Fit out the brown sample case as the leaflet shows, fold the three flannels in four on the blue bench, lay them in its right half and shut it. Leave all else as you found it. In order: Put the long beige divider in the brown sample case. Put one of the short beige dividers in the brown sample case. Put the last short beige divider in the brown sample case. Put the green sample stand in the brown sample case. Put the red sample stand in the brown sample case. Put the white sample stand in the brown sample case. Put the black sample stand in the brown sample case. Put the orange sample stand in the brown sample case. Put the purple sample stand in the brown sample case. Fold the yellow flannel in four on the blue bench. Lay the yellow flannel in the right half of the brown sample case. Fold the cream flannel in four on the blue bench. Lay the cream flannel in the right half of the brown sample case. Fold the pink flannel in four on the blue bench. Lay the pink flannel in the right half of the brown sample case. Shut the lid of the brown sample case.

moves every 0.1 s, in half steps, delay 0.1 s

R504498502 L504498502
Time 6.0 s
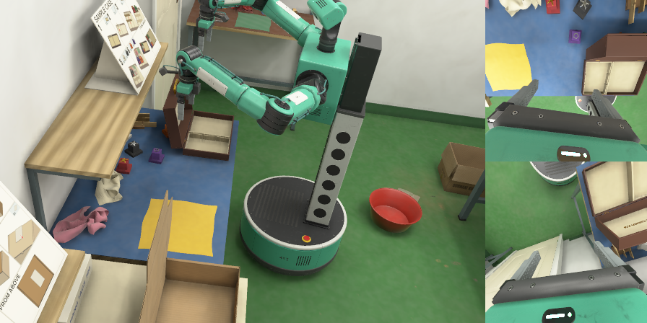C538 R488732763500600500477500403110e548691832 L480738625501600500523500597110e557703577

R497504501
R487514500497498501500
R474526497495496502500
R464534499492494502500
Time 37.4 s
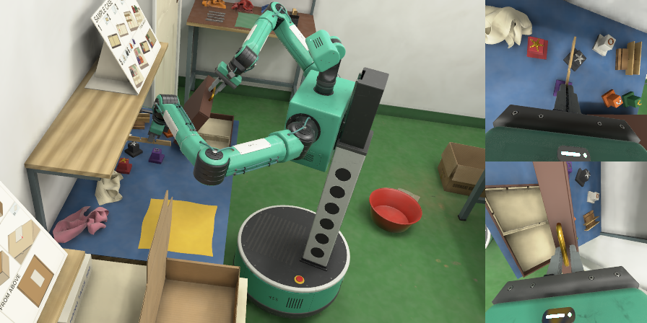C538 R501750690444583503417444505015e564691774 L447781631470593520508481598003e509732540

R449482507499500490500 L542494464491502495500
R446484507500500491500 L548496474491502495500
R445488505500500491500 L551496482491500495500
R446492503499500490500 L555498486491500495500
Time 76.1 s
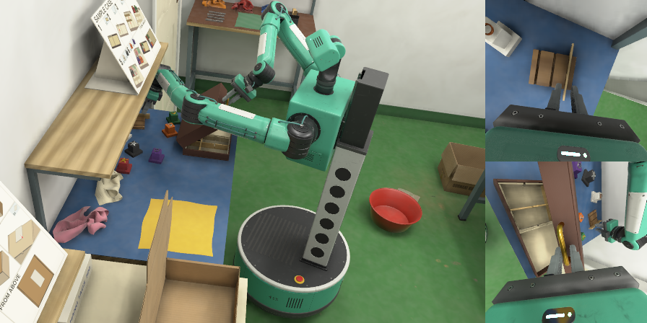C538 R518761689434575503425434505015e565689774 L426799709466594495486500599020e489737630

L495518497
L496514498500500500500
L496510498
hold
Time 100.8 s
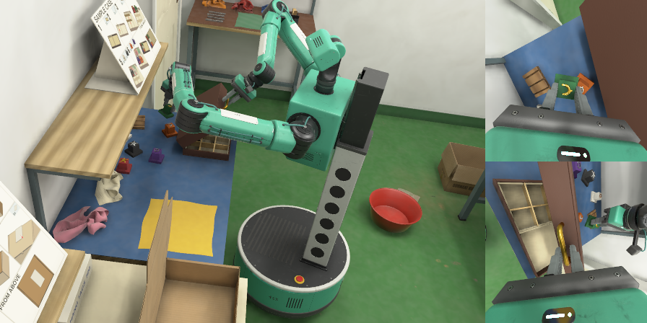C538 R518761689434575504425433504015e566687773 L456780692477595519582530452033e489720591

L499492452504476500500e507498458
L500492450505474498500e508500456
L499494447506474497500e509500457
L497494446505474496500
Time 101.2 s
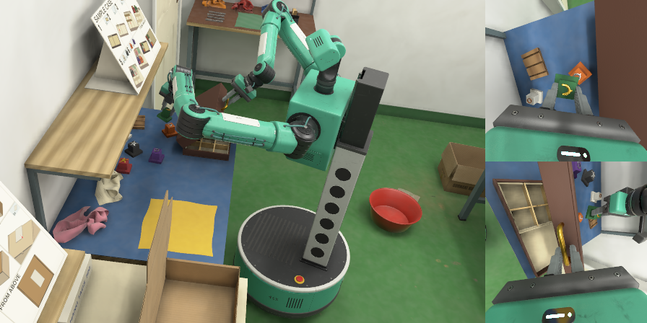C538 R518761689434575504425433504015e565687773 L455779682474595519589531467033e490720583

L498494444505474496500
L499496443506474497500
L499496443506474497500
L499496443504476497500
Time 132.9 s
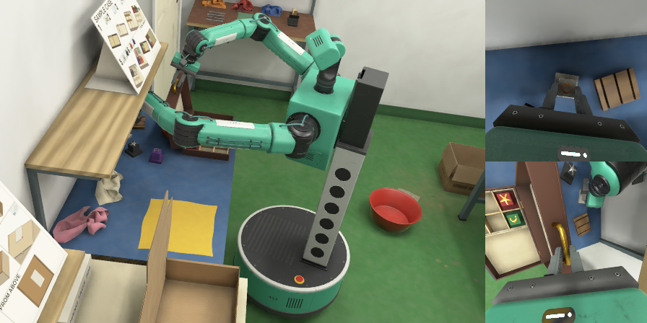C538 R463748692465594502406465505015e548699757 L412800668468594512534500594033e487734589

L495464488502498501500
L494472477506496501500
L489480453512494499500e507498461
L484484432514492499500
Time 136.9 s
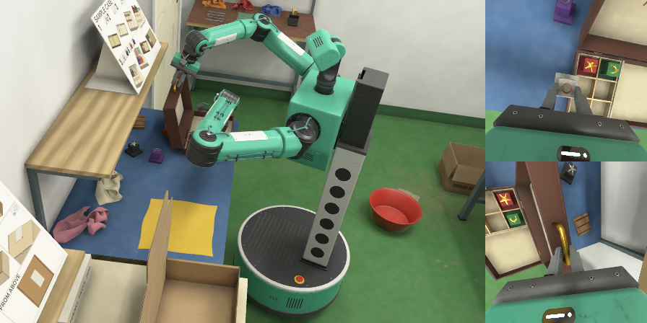C538 R463748692465594502406465505015e548700757 L503784647469595501506501600033e498723559

L512504575500500504500e464486592
L510506574502500505500e470488589
L507508567
L504512559501502503500
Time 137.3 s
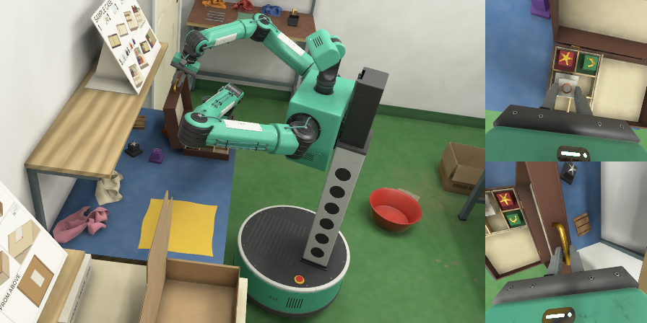C538 R463748692465594502406465505015e548699757 L504786663467594501505501600033e491721578

L500516546
L497516530
L499510515
hold
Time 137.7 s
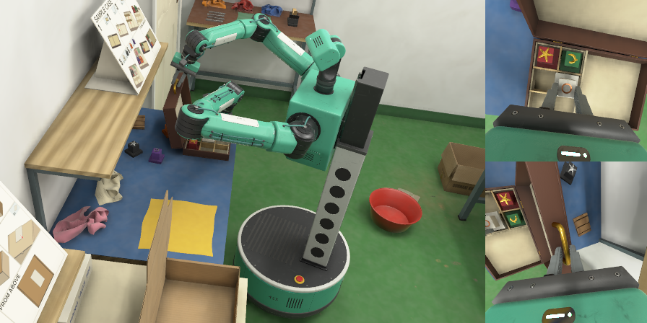C538 R463748692465594502406465505015e548699757 L504790671466594501506501600033e489722586

hold
hold
L500500500
L499504502
L500506500
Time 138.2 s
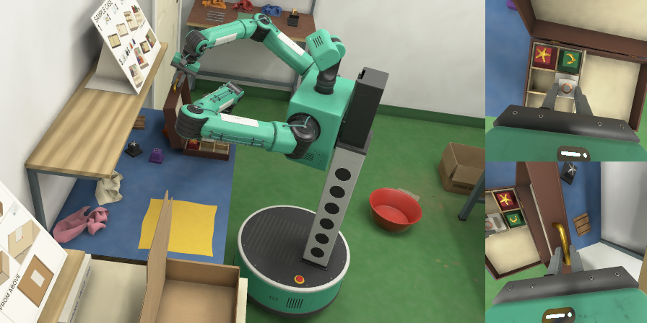C538 R463748692465594502406465505015e548699757 L504790672466594502506501600033e489723586

L502504501
L502504501
L504506502
L502498501
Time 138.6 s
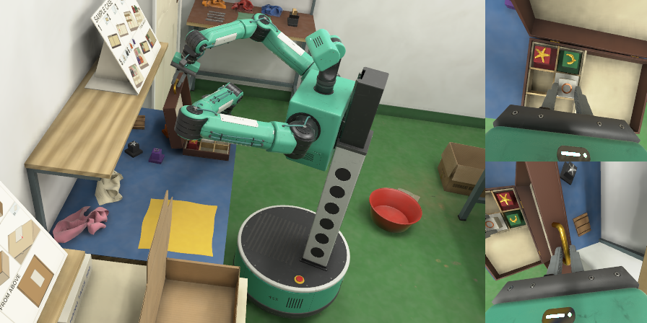C538 R463748692465594502406465505015e548699757 L504791672466594501506501600033e489724587

hold
hold
hold
hold
hold
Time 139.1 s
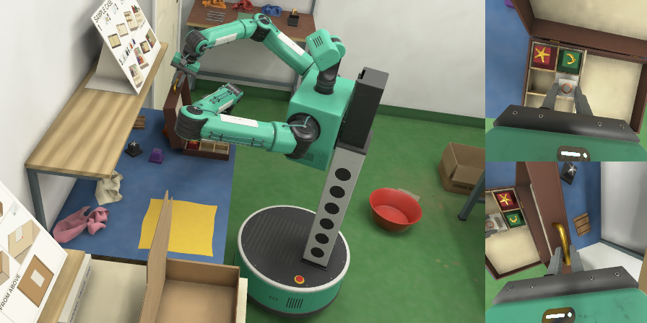C538 R463748692465594502406465505015e548699757 L503791672466594502506501600033e489724586

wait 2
L504498500
hold
L504500502
L502502501
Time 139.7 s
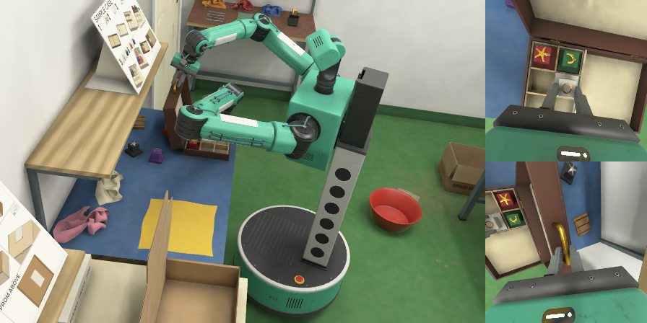C538 R463748692465594502406465505015e548699757 L504791672466594502506501600033e489723586

L502504501
L502504501
L502506501
L502506501
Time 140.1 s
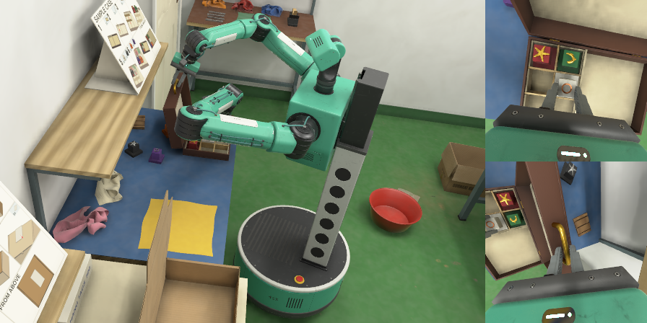C538 R463748692465594502406465505015e548699757 L504793672466594502506501600033e488724587

L503506499
L503506499
L504508502
L504508502
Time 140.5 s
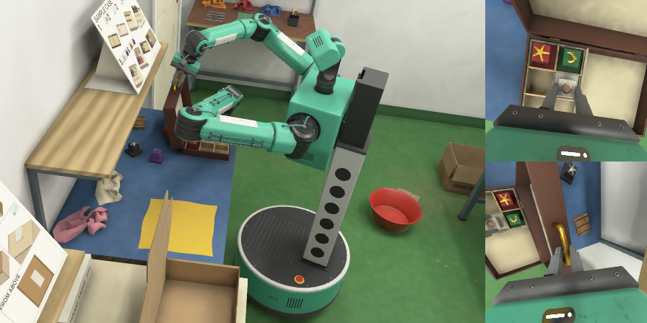C538 R463748692465594502406465505015e548699757 L504794672466594502506501600033e488725587

L502508501
L503506499
L503504499
L502502501
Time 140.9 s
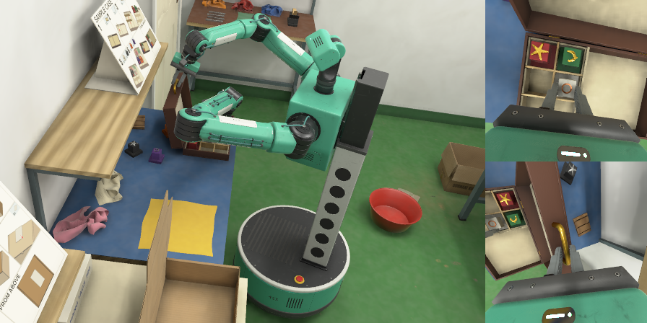C538 R463748692465594502406465505015e548699757 L504797672466594502506501600033e488727587

L502502501
L502504501
hold
L502502501
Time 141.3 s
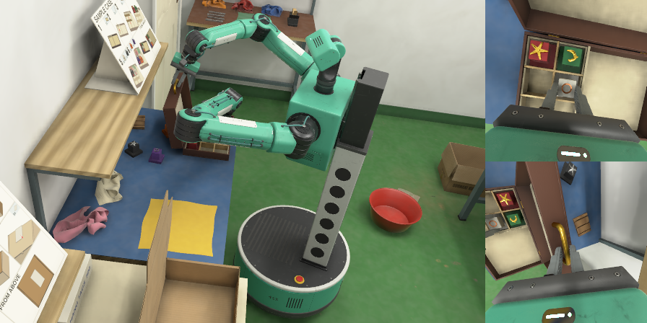C538 R463748692465594502406465505015e548699757 L504797672466594502506501600033e488727587

L502504501
L502498501
hold
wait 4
L503498499500500500515
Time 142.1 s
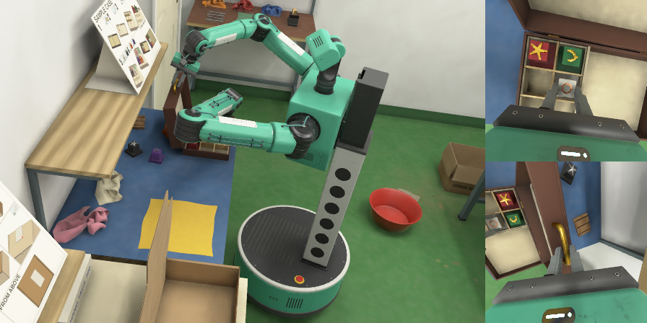C538 R463748692465594502406465505015e548699757 L504797672466594502506501600033e488727587

hold
hold
hold
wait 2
L504480500
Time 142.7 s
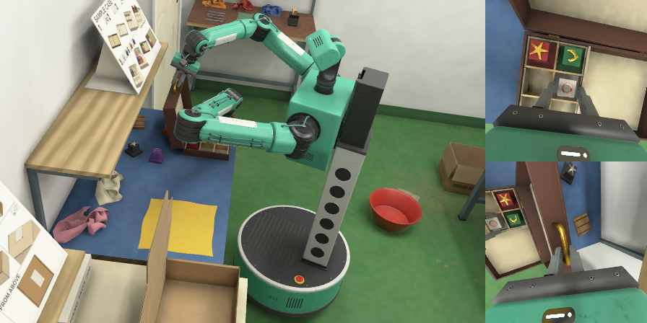C538 R463748692465594502406465505015e548699757 L504797672466594502506500600048e488727587

L506460501
L507454499
L508462493501500498500
L503474470499500497500
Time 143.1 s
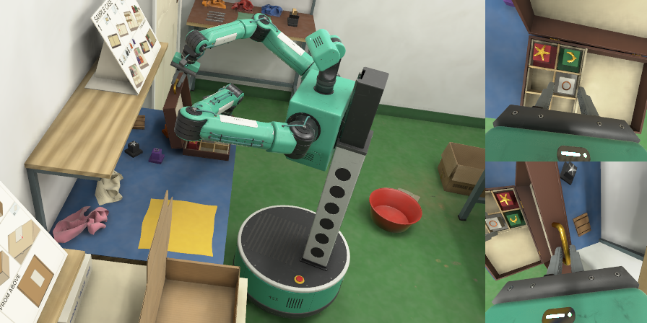C538 R463748692465594502406465505015e548699757 L505790671466594502506500600048e489723585

L496484444500500496500
L489490419501500494500e529504400
L486492404499500493500e539508380
L484494403e546516384
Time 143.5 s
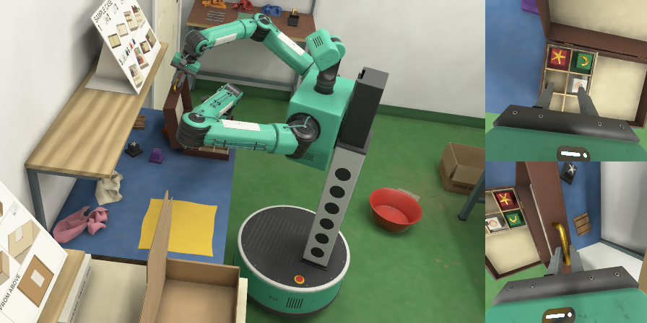C538 R463748692465594502406465505015e548699757 L503787661469595502506500600048e492723572

L483498409500498496500e553520390
L476500419500496496500
L468500424497494496500
L459502428497494496500
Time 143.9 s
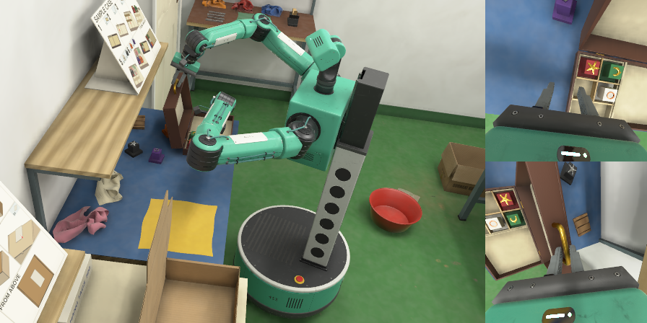C538 R463748692465594502406465505015e548699757 L498787639473596502505499600048e507728543

L451502431499494497500
L445502434499494497500
L443502442499494497500
L441504454499492497500e523504478
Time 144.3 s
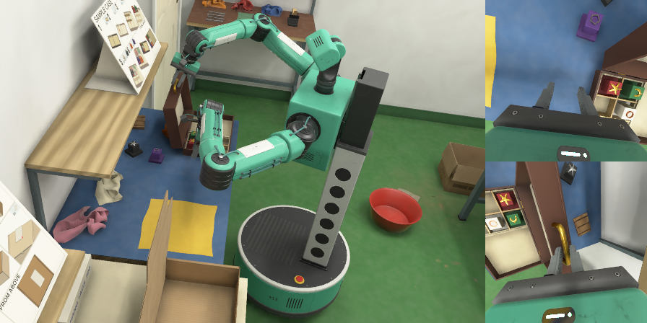C538 R463748692465594502406465505015e548699757 L487788623476597500500500600048e517733531

L441504466499490497500
L437502473500488500500
L430504478500486500500
L420504484499484502500
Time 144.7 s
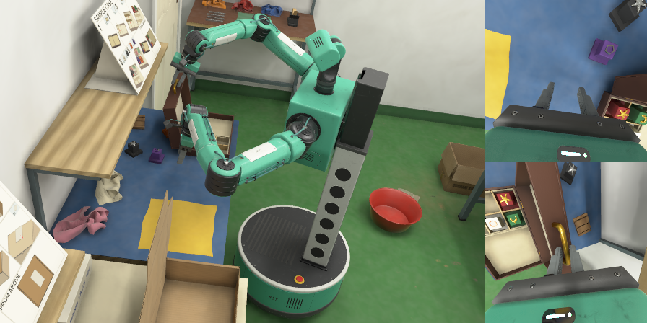C538 R463748692465594502406465505015e548700757 L475789617478597499494500600048e519733530

L414504488499484502500
L411504493499482502500
L409504496500482500500e467490537
L411504500502484501500
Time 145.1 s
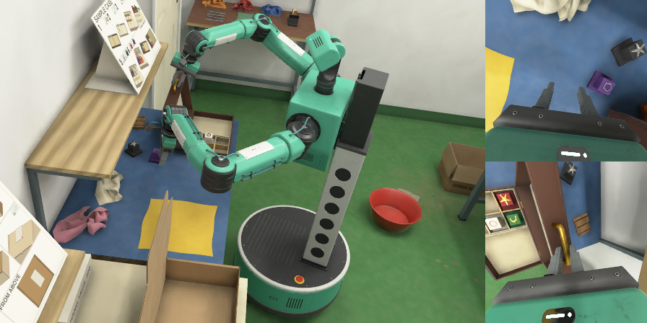C538 R463748692465594502406465505015e548700757 L454791613478598495480500598048e512733536

L417502503501484503500
L426502508499484502500
L435502511499482502500
L446500516499478502500
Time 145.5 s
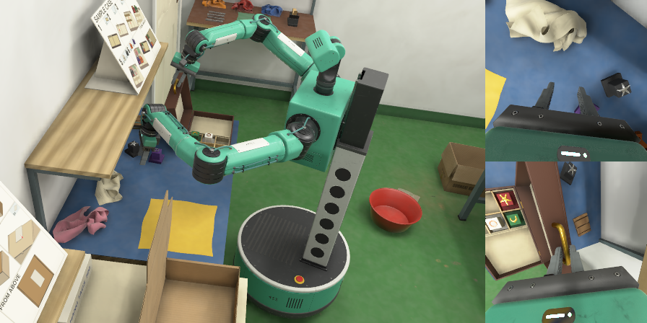C538 R463748692465594502406465505015e548700757 L438792613479598493470500595048e507732543

L454498525502474501500
L462498536502472501500
L469500545500470500500e462496566
L477498551500470500500e466490568
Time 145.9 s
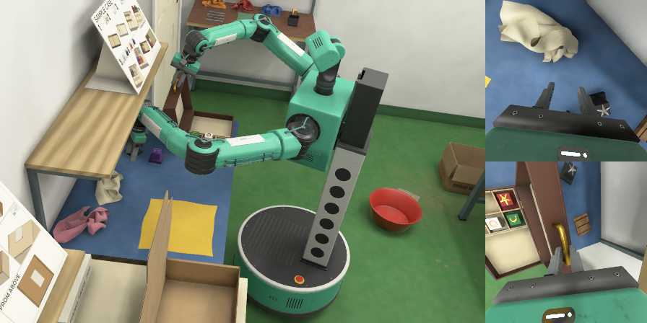C538 R463748692465594502406465505015e548700757 L427793618481598490452499588048e500732553

L486498556500470500500
L498498558500472500500
L511496560502474501500
L519496562502478501500
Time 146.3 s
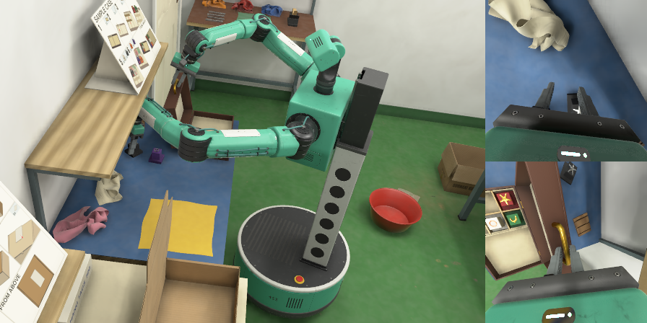C538 R463748692465594502406465505015e548700757 L424793631484598486432500574048e492731569

L522498564500480500500
L522498557500484500500
L519498544500490500500
L513496523500494500500
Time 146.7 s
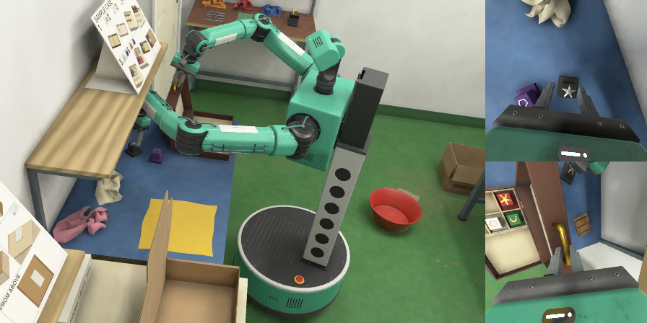C538 R463748692465594502406465505015e548700757 L427793642486598484423500564048e490731576

hold
hold
hold
hold
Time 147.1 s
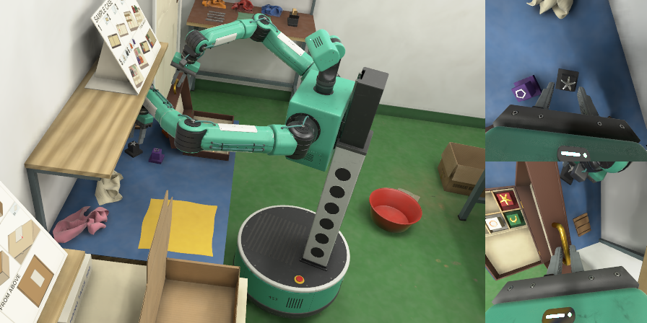C538 R463748692465594502406465505015e548700757 L428793645487598484422500562048e489731578

L501502503
L499508502e497502510
L497514501e497504510
L497516501500502500500e497506510
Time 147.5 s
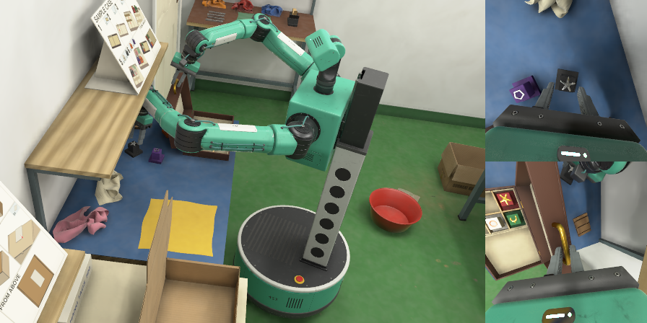C538 R463748692465594502406465505015e548699757 L428795645487598484422500562048e489731579

L498518499
L501518498
L501514498
L501510498
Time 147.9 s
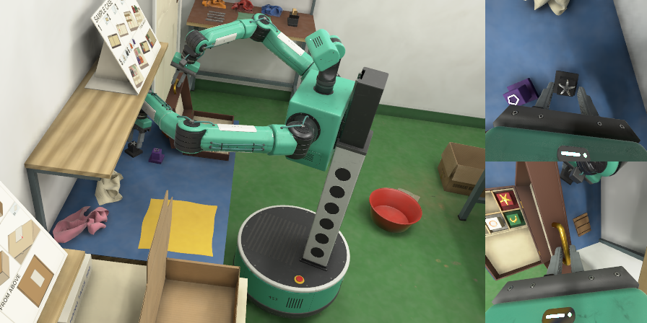C538 R463748692465594502406465505015e548699757 L427799645487598484422500563048e489733579

L501504498
hold
hold
hold
L502496501500500500460
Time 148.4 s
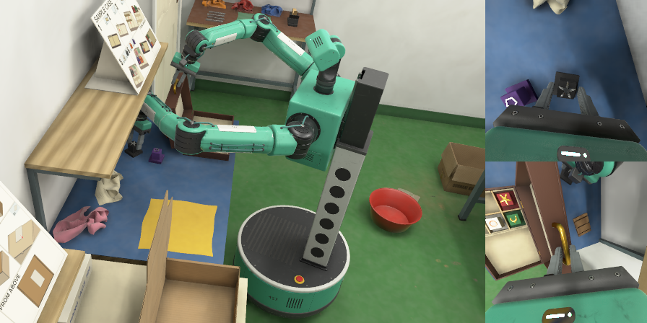C538 R463748692465594502406465505015e548699757 L427800644487598484422500563048e489734579

L502496501500500500460
L504498502500500500460
L504498502499500502490
L504498502499500502490
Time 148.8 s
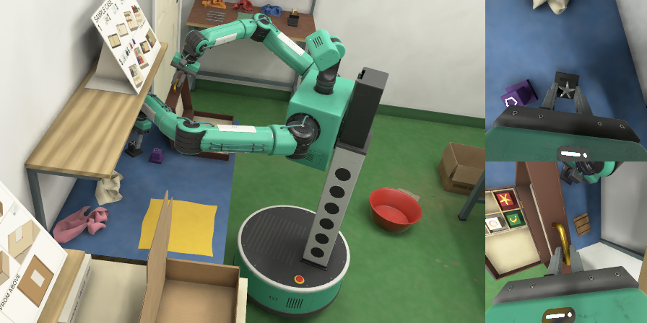C538 R463748692465594502406465505015e548699757 L427800644487598484422500563033e489733579

L502498501500500500490
hold
hold
hold
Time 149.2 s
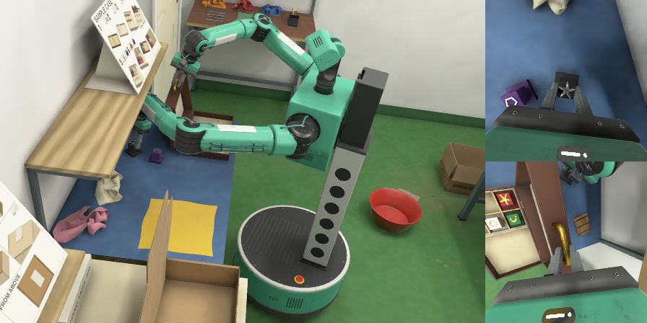C538 R463748692465594502406465505015e548699757 L427800645487598484422500563033e489733579

hold
L501480498
L499464493
L496464473502508501500
L495478450500516500500
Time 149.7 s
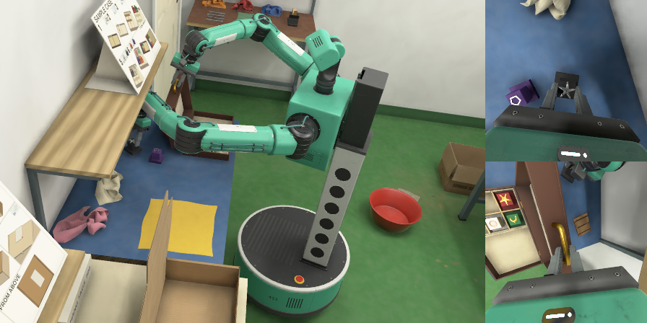C538 R463748692465594502406465505015e548699757 L426796643487598484423500564033e489732578

L494486426500520500500
L495490413500522500500e524496434
L501492423499526502500
L508492443499530502500
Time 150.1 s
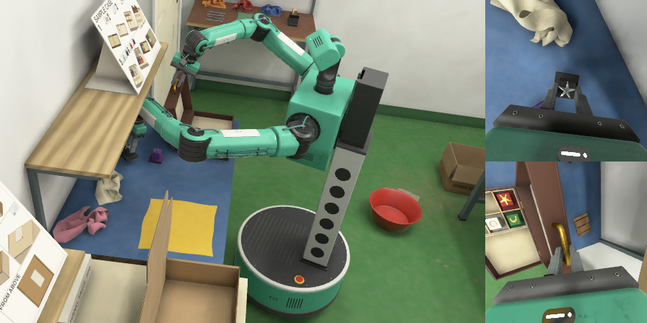C538 R463748692465594502406465505015e548699757 L425793625483598487436499577033e495731562

L517494457498530504500
L519494460498532504500
L524494463497532501500
L527492467497532501500
